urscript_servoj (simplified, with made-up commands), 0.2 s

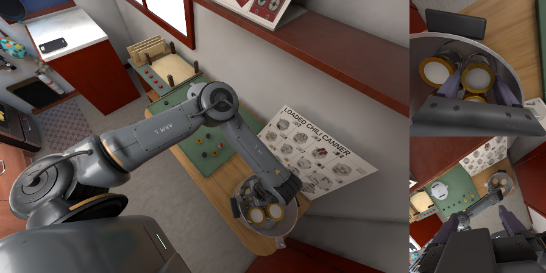R joints 153 1 -138 52 74 110 -54, 450 -13 746, 16 11 -98, -31 -94 -16, 94. L joints 92 -4 -116 90 -64 2 148, 394 -64 106, 0 0 -100, 60 80 0, 71. Torso joints 766. Base. Head 47 63. Camera 203 46 789, 31 33 -89, 73 -68 0
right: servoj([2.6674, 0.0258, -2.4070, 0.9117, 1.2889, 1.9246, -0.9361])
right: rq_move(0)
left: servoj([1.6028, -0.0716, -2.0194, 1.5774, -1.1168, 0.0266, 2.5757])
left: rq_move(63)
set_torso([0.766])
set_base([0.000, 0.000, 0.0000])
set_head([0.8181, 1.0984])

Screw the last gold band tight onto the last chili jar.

right: servoj([2.6676, 0.0264, -2.4058, 0.9113, 1.2879, 1.9252, -0.9374])
left: servoj([1.6512, -0.0954, -2.0845, 1.5925, -1.0443, 0.0680, 2.2289])
left: rq_move(89)
